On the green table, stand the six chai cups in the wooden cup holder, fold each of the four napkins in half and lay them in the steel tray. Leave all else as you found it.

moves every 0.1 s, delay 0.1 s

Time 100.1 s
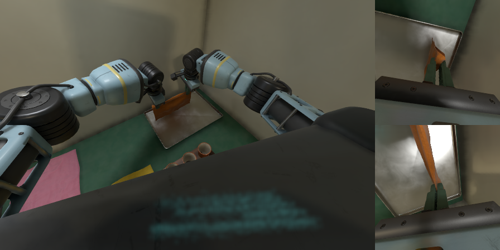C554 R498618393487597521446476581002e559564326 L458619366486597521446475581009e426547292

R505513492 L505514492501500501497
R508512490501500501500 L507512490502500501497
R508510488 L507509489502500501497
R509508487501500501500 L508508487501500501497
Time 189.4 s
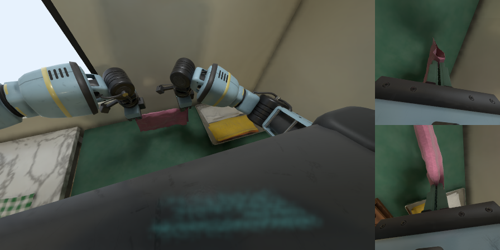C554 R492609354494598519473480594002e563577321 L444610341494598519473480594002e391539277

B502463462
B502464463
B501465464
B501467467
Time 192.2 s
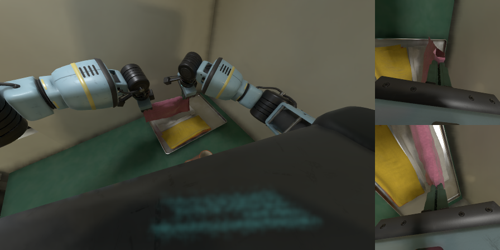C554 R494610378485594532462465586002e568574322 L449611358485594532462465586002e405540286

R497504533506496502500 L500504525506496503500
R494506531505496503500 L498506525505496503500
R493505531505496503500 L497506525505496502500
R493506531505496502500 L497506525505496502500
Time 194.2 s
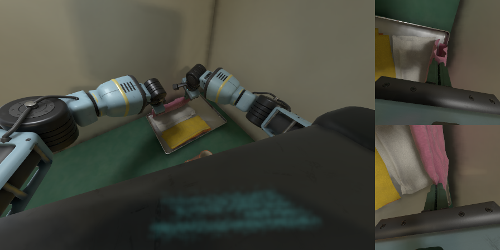C554 R497627393478591536453458578002e565578321 L455628367478591536453458578002e422552291

R506507490498499499500 L506507489498500499500
R504504494 L503505494
L501502498
hold
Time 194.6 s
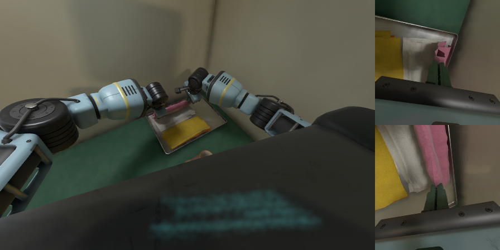C554 R500629390479592534452460578002e569580320 L457630364479592534452460578002e421554290

R499500500
hold
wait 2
R499500500
hold
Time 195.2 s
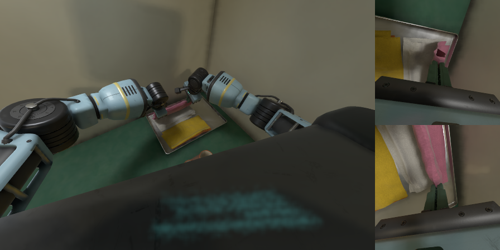C554 R500629389479592534452460578002e569580320 L457630364479592534452460578002e421554290

hold
hold
R502504497 L502504497
R504507493499501499500 L504508493
R506510491e508502498 L505510491
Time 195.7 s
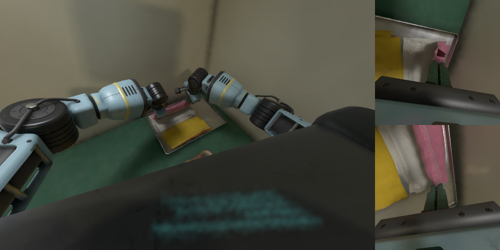C554 R500630389479592534452460578002e569580319 L457631363479592534452460578002e422554290

R506510492 L505510491500500499500
R506510491 L505510491499500499500
R506511490499500500500 L505510491
R505510491 L506510492
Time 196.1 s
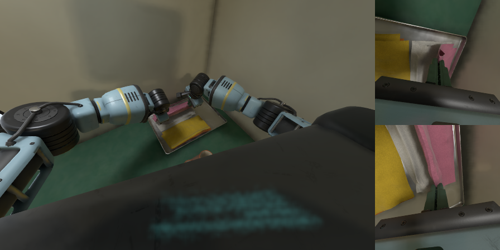C554 R502634385480592533453461579002e573581318 L459635359480592533452461579002e421556290

R505509493499500499500 L505510492
R504509494 L504509494
R503509495 L503509495
R503509495 L503509495
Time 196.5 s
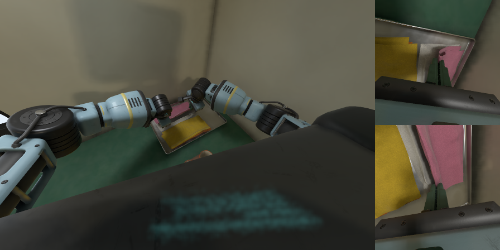C554 R504638382481593532452462579002e575583316 L462639356480592533452461579002e421558289

R503509495 L503509495
R503509495 L503509495
R503508495 L503508495
L502504497500500499500
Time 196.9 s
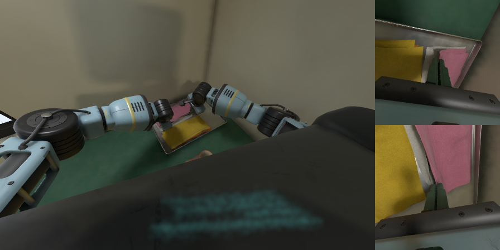C554 R505642380481593532452463579002e577585315 L463643354480592533452461579002e422560289

R501501499
hold
hold
hold
hold
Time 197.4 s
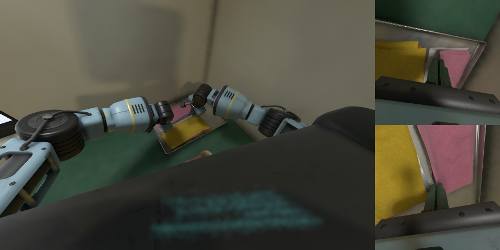C554 R506643379481593532452463579002e577586314 L463644353481592533452462579002e422561289

R500500500500500500520 L500500500500500500520
hold
hold
hold
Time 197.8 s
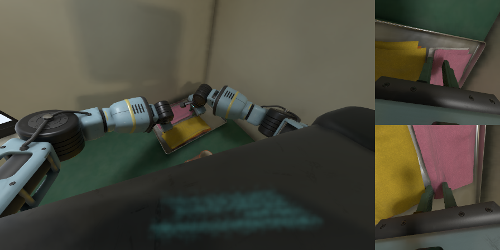C554 R506643379481593532452463579022e577586314 L463644353481592533452462579022e422561289

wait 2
R501496499 L501495499499500500500
R502492497 L502491497
R503489496499500500500 L502489496499500500500
R502489495498499499500 L502490495498500499500
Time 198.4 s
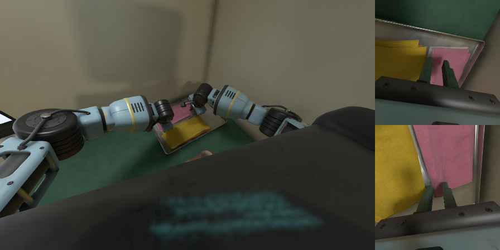C554 R506642379481593532452462579022e579585314 L464643353481593532452462579022e422560289

R502488497 L502489497498500499500
R501487498498500499500 L501487498498500499500
R500483500497500498500 L501482499497500499500e497486502
R499477501496500498500 L500477501496500498500
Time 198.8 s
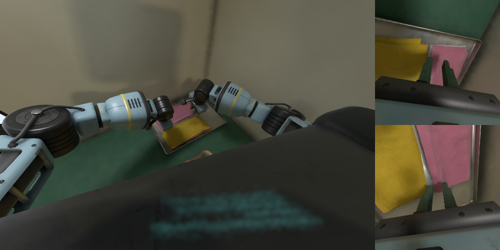C554 R507636377482594530451465580022e580583315 L465637351482594530451465580022e420557289

R498474502496500498500 L499474502495500497500
R498473502495500497500 L498473502495500497500
R498473503495500497500 L498473503496500497500
R499475503496500497500 L498476502496500498500
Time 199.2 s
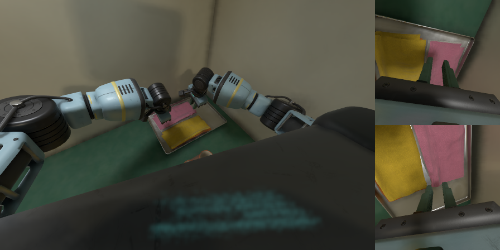C554 R507625377485596524450472582022e577578319 L464626352485596524450472582022e418550290

R499481501497500498500 L499481502497500498500
R500486501498500499500 L499486501497500499500
R500493501 L499493501
hold
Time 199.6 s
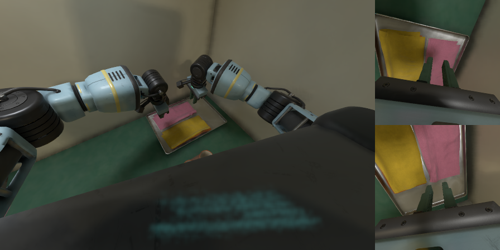C554 R506617378488597520449477583022e574574322 L464619352488597519449477583022e417546290

hold
B499501500
B493503503
B481507507
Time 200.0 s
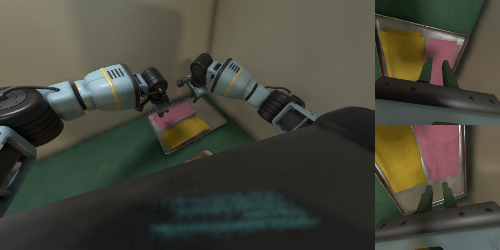C554 R506616378488597519449477583022e574573322 L464617352488598518449478583022e417546290

B468512511
B456516514
L500497496 B448519517
B443520519
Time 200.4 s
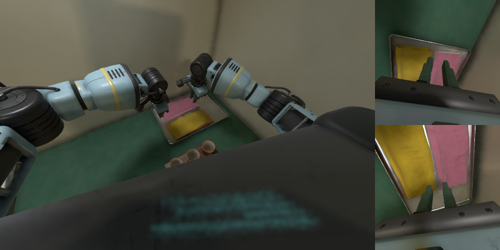C554 R506616378488597519449478583022e575573324 L464618352488598518449478583022e418546293

B443520519
B446520518
B452517516
B462514513
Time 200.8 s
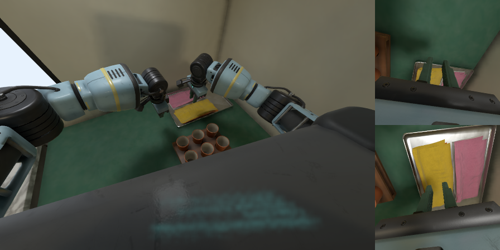C554 R506616379488597519449477583022e575573325 L464617353488598519449478583022e418546294

B474509509
R501502503499500500500 B487505504
hold
hold
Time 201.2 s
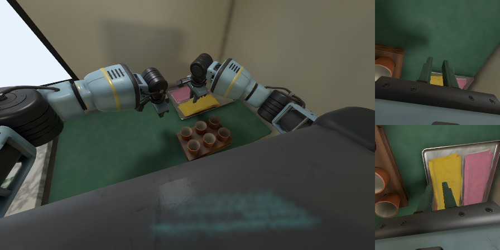C554 R506616379488597519449477583022e574573323 L464617353488597519449478583022e417546291

hold
hold
hold
hold
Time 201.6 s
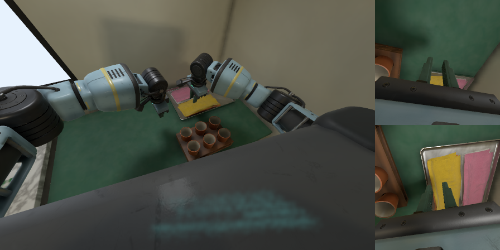C554 R506616378488597519449478583022e574573322 L464617353488598518449478583022e417546290

hold
R502496500500500500540 L496496497500500500540
R505491498500500500540 L492491491500500500540
R508485496500500500540 L487485486500500500540
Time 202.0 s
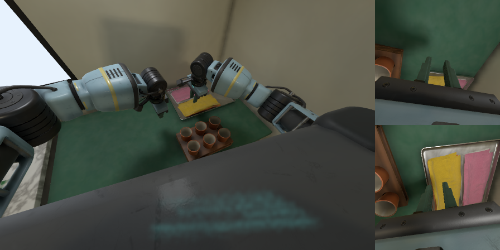C554 R507615378488597519449478583030e574573322 L463616351488598518450478583035e416546289

R510482495500500500540 L484482481500500500540
R511479495500500500540 L480478479500500500540
R512478495500500500540 L479478477500500500540
R513477495500500500530 L478477476
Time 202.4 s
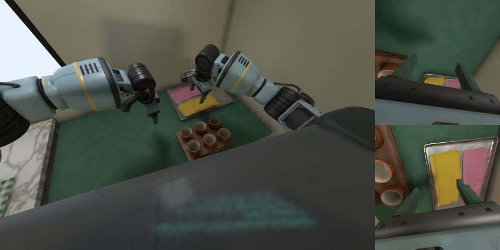C554 R511607376488597519449477583088e579571322 L455608343488597519450478583092e405540286

R513477495 L478477476
R512477495 L479477477
R512477495 L479478477
R512478495 L480479478
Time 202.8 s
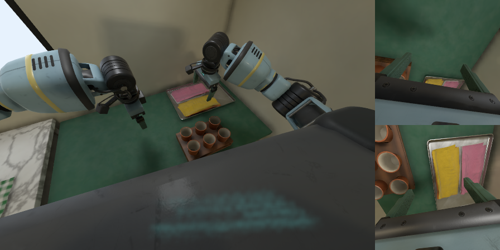C554 R517597374488597519449477583110e584567322 L446598333488597519449478583110e393534279

R510481496 L483481481
R507486497 L487486486
R505491498 L491490491
R503496499 L495496495
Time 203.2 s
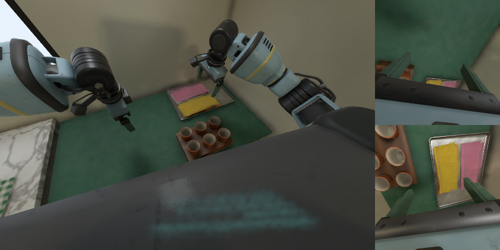C554 R520590372488597519449477583110e587564322 L440591326488597519449478583110e384530271

hold
L500500500
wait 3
R501500500 L500500501
hold
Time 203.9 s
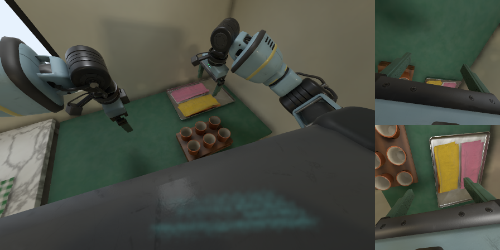C554 R521589372488597519449477583110e588563322 L439590325488598519449478583110e383529270

hold
R500500501
hold
hold
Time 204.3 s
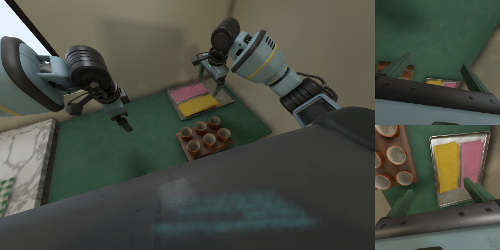C554 R521589372488597519449477583110e588563322 L439590325488598519449478583110e383529270

hold
hold
hold
hold
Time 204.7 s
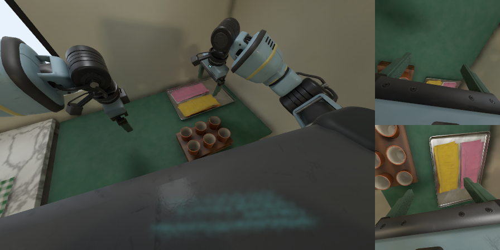C554 R521589372488597519449477583110e588563322 L439590325488598519449478583110e383529270

hold
hold
hold
hold
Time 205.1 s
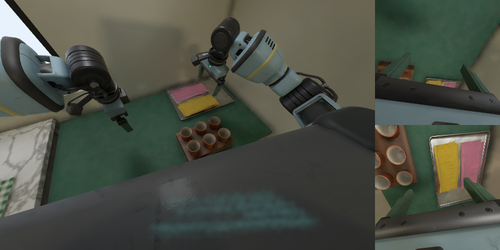C554 R521589372488597519449477583110e588563322 L439590325488598519449478583110e383529270

done
